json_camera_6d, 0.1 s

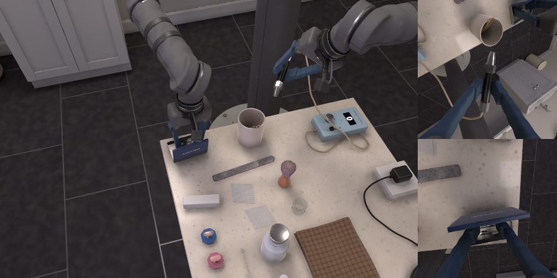R -55 20 1022, -6 62 78, -93 25 -27, 32. L 186 -168 932, -41 17 90, -84 -44 -30, 18. Camera 1611, -2 -60 -80
{"right": {"position": [-0.055, 0.020, 1.022], "rotation": [0.365, 0.740, -0.564, -0.929, 0.253, -0.270], "gripper": 0.032}, "left": {"position": [0.186, -0.168, 0.932], "rotation": [-0.347, 0.880, -0.326, -0.843, -0.444, -0.303], "gripper": 0.018}}

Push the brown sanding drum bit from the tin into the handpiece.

{"right": {"position": [-0.057, 0.021, 1.022], "rotation": [0.365, 0.740, -0.565, -0.931, 0.270, -0.248], "gripper": 0.032}, "left": {"position": [0.187, -0.168, 0.932], "rotation": [-0.346, 0.880, -0.324, -0.843, -0.444, -0.304], "gripper": 0.000}}
